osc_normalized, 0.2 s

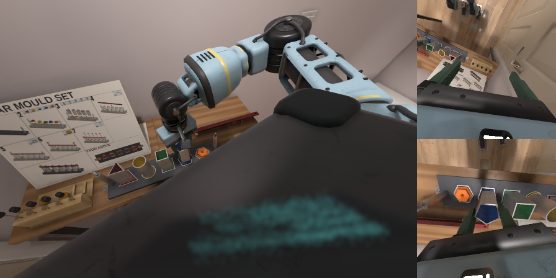R 388 -123 110, 0 0 -100, -6 100 0, 47. L 297 314 458, 0 0 -100, 0 100 0, 110. Base. Head -36 55. Camera 114 -42 546, 47 -33 -82, -58 -81 0

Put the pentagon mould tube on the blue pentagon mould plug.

[-0.002, -0.002, -0.007, 0.000, 0.000, 0.000, 0.31, 0.000, 0.000, 0.000, 0.000, 0.000, 0.000, -1.00, 0.000, 0.000, 0.000, 0.000, 0.000]
